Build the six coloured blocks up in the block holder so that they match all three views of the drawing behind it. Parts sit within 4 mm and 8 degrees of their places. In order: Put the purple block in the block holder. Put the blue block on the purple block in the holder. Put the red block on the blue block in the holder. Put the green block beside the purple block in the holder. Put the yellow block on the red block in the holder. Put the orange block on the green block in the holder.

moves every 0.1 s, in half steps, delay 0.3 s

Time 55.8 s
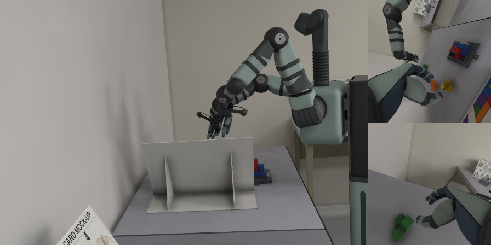C510 R523628832460589520544500590041t513513605i519566605m505566605r492534555e590557791 L534594704476597507478502403036t513484604i520437605m505437605r492466555e587504674

R487522498502514506500e491596450 L484488482499478496500e493504519
R482516489502508506500e500580463 L472482474499466493500e492506528
R487516488501506504500e503554479 L460474463499452490500e487510537
R499514496e502530493 L455470457501446489500e486510533
R506510500501502502500 L454468455501442489500e490506516
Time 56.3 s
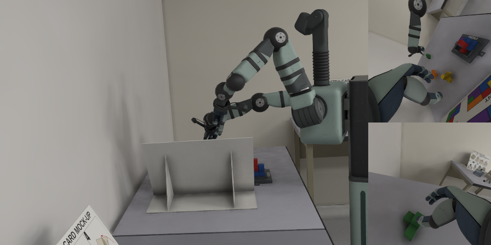C510 R518634831459587527555500583041t513513605i519566605m505566605r492534555e585577777 L529590699478598502499501400036t513484604i520437605m505437605r492466555e588504679

L454468452502442490500e489506515
L454468452504442492500e486508512
L454468452505442490500e488506502
L454468452506442492500
L456470454506444492500
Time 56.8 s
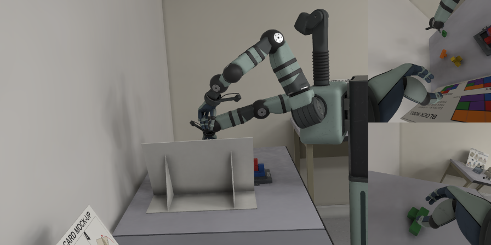C510 R517637830459587528557500582041t513513605i519566605m505566605r492534555e585585774 L517583687489599495548501412036t513484604i520437605m505437605r492466555e585506686

R506498500 L457470455508446494500
L466476463506456495500
L476482475504468499500
L488490486502482499500
L499494496500492500500
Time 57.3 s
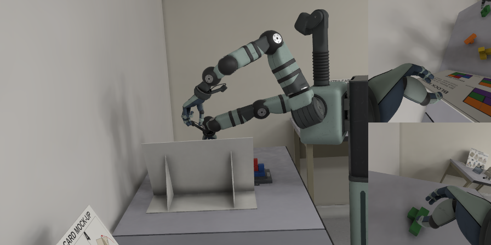C510 R517637830459587528557500582041t513513605i519566605m505566605r492534555e585585774 L504575675499600499585500448036t513484604i520437605m505437605r492466555e584507684

hold
hold
hold
hold
R507498502 L504498505
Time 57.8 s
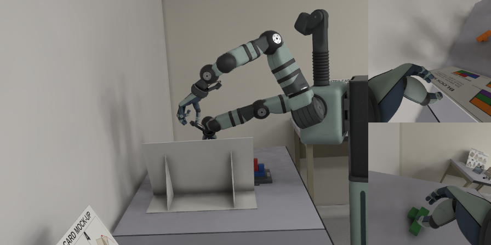C510 R517637830459587528557500582041t513513605i519566605m505566605r492534555e585585774 L502573672500600500591500458036t513484604i520437605m505437605r492466555e583507684

R511498504
L505498503
hold
hold
R504514502500502500500
R502530506500504500500
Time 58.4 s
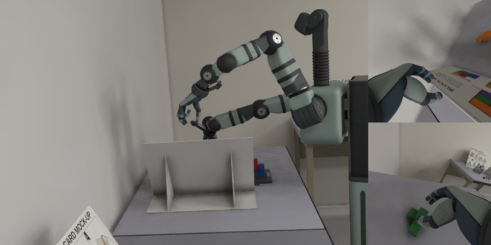C510 R517637830459587528557500582041t513513605i519566605m505566605r492534555e585585775 L502573672500600500591500458036t513484604i520437605m505437605r492466555e583507684

R504536505
R504530502 L503498503
R506522500500500500500
R507514499
hold
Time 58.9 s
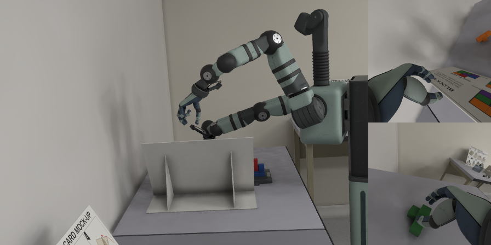C510 R517644831460587529559500581041t513513605i519566605m505566605r492534555e586589775 L502573673500600500591500458036t513484604i520437605m505437605r492466555e583507684

hold
hold
R504498502
Rt500503500i500498500m500499500
Rt500506500i500495500m500495500
hold
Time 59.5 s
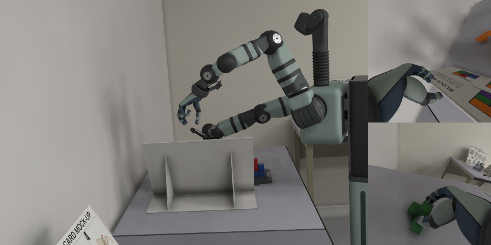C510 R517646831460587529559500581041t513513605i519566605m505566605r492534555e586590775 L502573672500600500591500458036t513484604i520437605m505437605r492466555e583507684

Rt500505500i500495500m500495500
Rt500504500i500495500m500495500
Rt500504500i500495500m500496500
Rt500504500i500495500m500495500
Rt500505500i500495500m500495500
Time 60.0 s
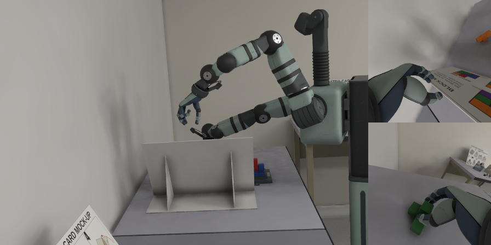C510 R517646831460587529559500581030t513518605i519561605m505561605r492534555e586590775 L502573672500600500591500458036t513484604i520437605m505437605r492466555e583507684

Rt500501500i500499500m501500500
Rt500506498i500497499m500499499r500500499
Rt501512496i500495498m500496498r500500498
Rt501515496i499493498m500494498r500500497
hold
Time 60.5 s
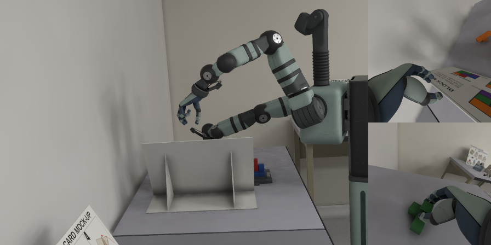C510 R517646831460587529559500581023t513521605i520556606m505557605r492534555e586590775 L502573672500600500591500458036t513484604i520437605m505437605r492466555e583507684

Ri499492498m500493498r500500498e500494497
Rr500500498e498482494
Rr500500498
R510486497500496503500e493462495
R515470490500490500500t502514496i499493498r500500498e490424498
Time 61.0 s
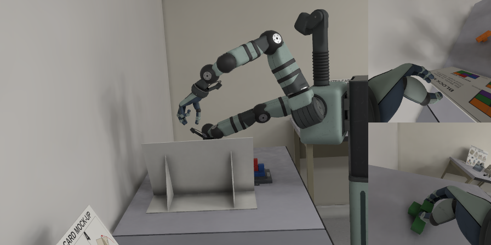C510 R517646831460587529559500581021t513523604i520556605m506556605r492534552e586590775 L502573673500600500591500458036t513484604i520437605m505437605r492466555e583507684

R523460481502482499500
R530462467500474500500
R532466454499466498500r500501498e516386531
R534468450499460498500e525404542
R540468442499452498500e533406535
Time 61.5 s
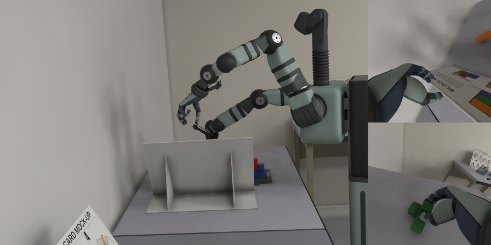C510 R520641828457586526550499586021t513523604i520556605m506556605r492534549e584573775 L502573672500600500591500458036t513484604i520437605m505437605r492466555e583506684

R544468431500444500500e542404525
R550470423500440500500r500501499
R552472422497438500500
R552474425497438500500
R550474426499438498500
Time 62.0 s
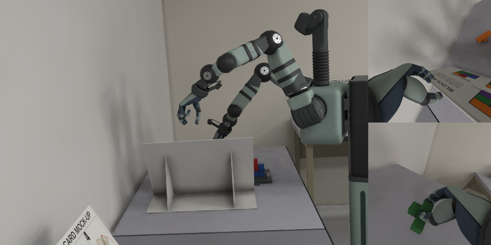C510 R529632811450586505509499600021t513523604i520556605m506556605r492535547e592543783 L502573673500600500591500458036t513484604i520437605m505437605r492466555e583507684

R549474425499438498500
R547474423499438498500
R549474424500438500500
R549474424498436501500
R546474424497436500500
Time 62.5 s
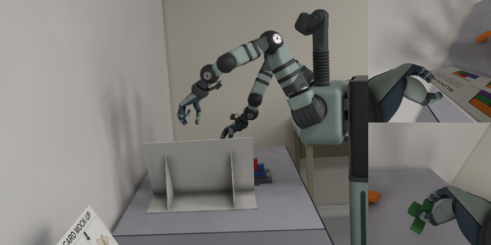C510 R542625789456587477454500589021t513523604i520556605m506556605r492536547e605525787 L502573673500600500591500458036t513484604i520437605m505437605r492466555e583507684

R546474424499438498500
R545478423499438498500
R543482424499438498500
R538490434499446498500
R531500444499456498500
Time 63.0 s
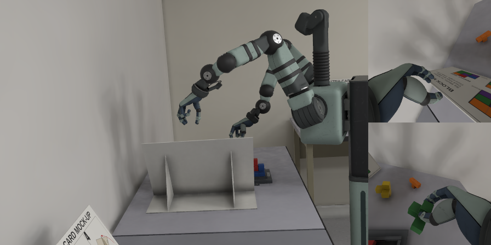C510 R555618768475587457413499549021t513523604i520556605m506556605r492536547e619519799 L502573673500600500591500458036t513484604i520437605m505437605r492466555e583507684

R521508463498470501500
R512510480498482501500
R506510492
R505508496
R504504499
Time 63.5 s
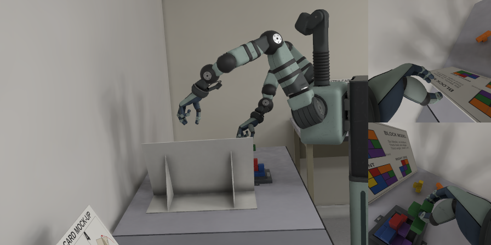C510 R563617753494587450401499511021t513523604i520556605m506556605r492536547e622522807 L502573673500600500591500458036t513484604i520437605m505437605r492466555e583507684

hold
Rt503514496m499493497r500501500
hold
hold
hold
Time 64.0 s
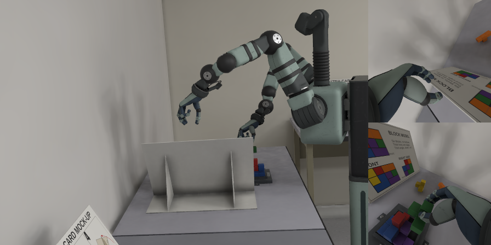C510 R564619753495586450400500510021t513523604i520556605m506556605r492536547e621523808 L502573673500600500591500458036t513484604i520437605m505437605r492466555e583507684

R500500500
R499500498
hold
hold
R501498502t500514496m500494498
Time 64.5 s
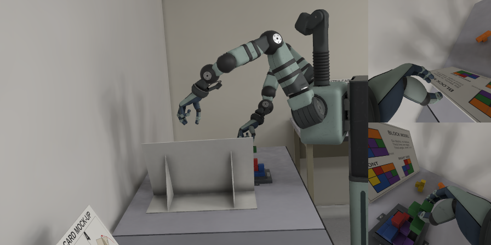C510 R563619753495586450400500510020t515522604i520556605m505555605r492537547e620523808 L502573673500600500591500458036t513484604i520437605m505437605r492466555e583507684

hold
hold
hold
R506510500500494503500
R506520500500492506500
R505522503
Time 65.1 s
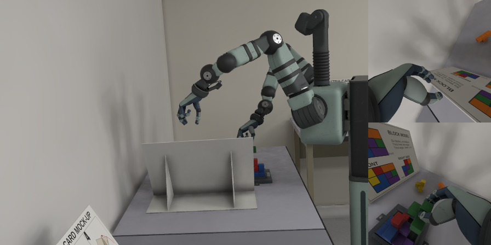C510 R563619753495586450400500510020t514522604i520556605m505556605r492537547e620523808 L502573673500600500591500458036t513484604i520437605m505437605r492466555e583507684

R503520503
R500528500
R499536498500498500500
R498530501
R500522503
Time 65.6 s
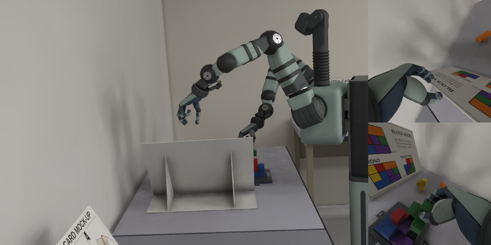C510 R563623753494586450400497506020t514522604i520556605m505556605r492537547e618528811 L502573673500600500591500458036t513484604i520437605m505437605r492466555e583507684

R503526500
R503536497
R502532499
R502522499
R507516496
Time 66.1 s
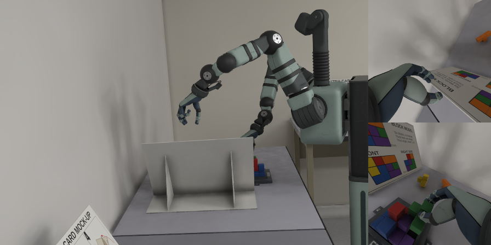C510 R563632753495586449400497505020t514522604i520556605m505556605r492537547e612536813 L502573673500600500591500458036t513484604i520437605m505437605r492466555e583507684

R510518494
R507518496
R503518500
R501516502
R501514502
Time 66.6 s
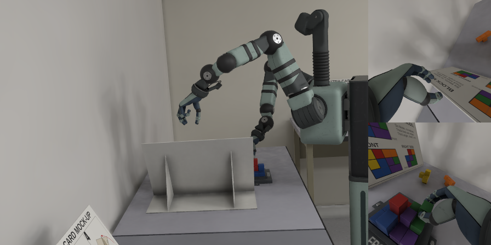C510 R563638752495586450400497505020t514522604i520556605m505556605r492537547e609542814 L502573673500600500591500458036t513484604i520437605m505437605r492466555e583507684

hold
hold
R503500500
hold
Rt500510498i499495499m500496499
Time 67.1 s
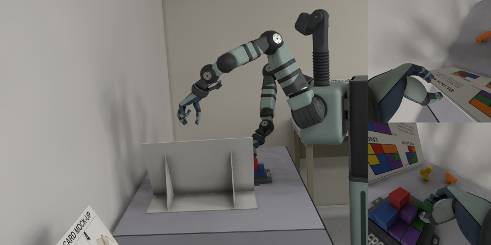C510 R563642752495586449400497506020t514522604i520556605m505556605r492537547e607546814 L502573673500600500591500458036t513484604i520437605m505437605r492466555e583507684

Rt500504499i500498499m500498499
Rt500499500i500501500m500501500
hold
Rt500499500i500501500m500501500
Rt500499500i500501500m500501500
Rt500497500i500503500m500503500
Rt500494500i500506500m500506500r500499502
Rt499493500i500507500m500507500r500498505
Rr500498505
Ri500503500m500503500r500498505
Rr500499504
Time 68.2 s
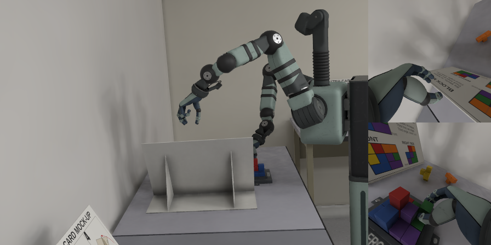C510 R564642752495586449400497506030t514518605i520561605m506560605r492536547e607546814 L502573673500600500591500458036t513484604i520437605m505437605r492466555e583507684

Rr500500503
hold
R501494502r500500501
R501478502
R497460497503500500500
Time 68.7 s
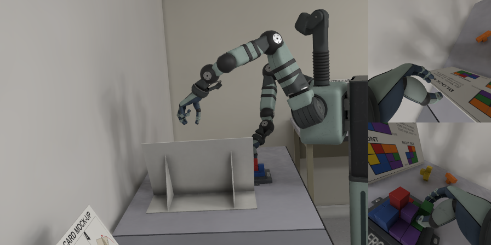C510 R563642752495586449400497506040t513513605i520566605m506566605r492534555e607546814 L502573673500600500591500458036t513484604i520437605m505437605r492466555e583507684

R477442488507498499500
R451434479514496498500
R420446471527494498500
R397464462533490498500
R387478457536490499500
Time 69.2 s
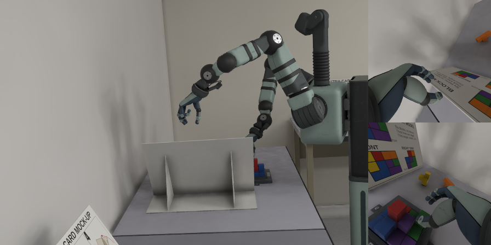C510 R560633751496588452400498504040t513513605i520566605m506566605r492534555e609538810 L502573673500600500591500458036t513484604i520437605m505437605r492466555e583507684

R386484458536490499500
R386490458537490500500e452532404
R393494460535490501500e450556429
R416502466528492502500e455566454
R442512478520494502500e466562469
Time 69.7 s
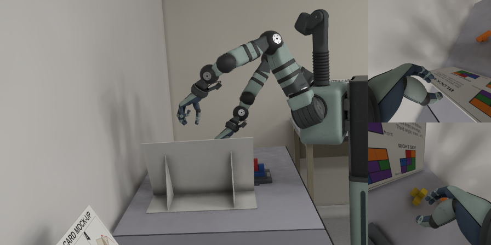C510 R532626742501598481400500495040t513513605i520566605m506566605r492534555e601529782 L502573672500600500591500458036t513484604i520437605m505437605r492466555e583507684

R469518492510496502500e477546485
R492518499e486530502
R503514500e491520508
R504508502e493516511
Re495510504
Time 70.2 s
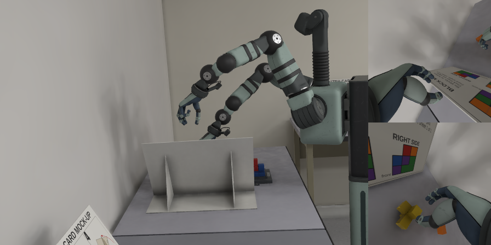C510 R514629736501600500401501489040t513513605i520566605m506566605r492534555e591543770 L502573672500600500591500458036t513484604i520437605m505437605r492466555e583507684

hold
hold
hold
hold
hold
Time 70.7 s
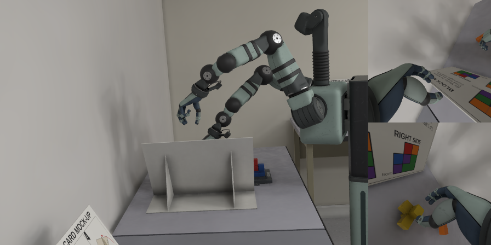C510 R515631735500600500401500489040t513513605i520566605m506566605r492534555e590545771 L502573672500600500591500458036t513484604i520437605m505437605r492466555e583507684

R503500503
R503498503
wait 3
R504514502
R504530502
R504536502501500502500e488532505
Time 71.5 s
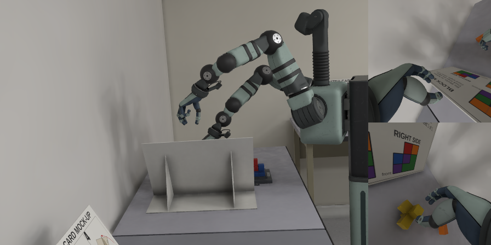C510 R515631736500600500401500489040t513513605i520566605m506566605r492534555e590545771 L502573672500600500591500458036t513484604i520437605m505437605r492466555e583507684

R504530502e489534512
R504522502e490530513
R503514500e494522508
R503508500
hold
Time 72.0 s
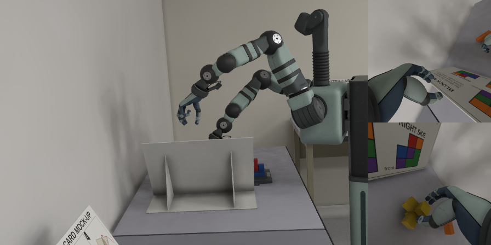C510 R515638736500600500401500489040t513513605i520566605m506566605r492534555e588550773 L502573672500600500591500458036t513484604i520437605m505437605r492466555e583507684

R503498500
hold
Rt500502500i500498500m500499500
Rt500505500i500495500m500495500
Ri500495500
Rt500505500i500495500m500495500
Rt499504500i500495500m500495500
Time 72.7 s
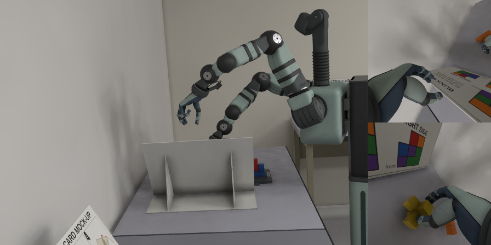C510 R515640736500600501401500489040t513513605i520566605m506566605r492534555e587553774 L502573672500600500591500458036t513484604i520437605m505437605r492466555e583507684

Rt499504500i500495500m500495500
Rt500504500i500494500m500495500
Rt500505500i500494500m500495500
Rt500501500i500499500m499500500
Rt501507498i499497499m500498499r500500499
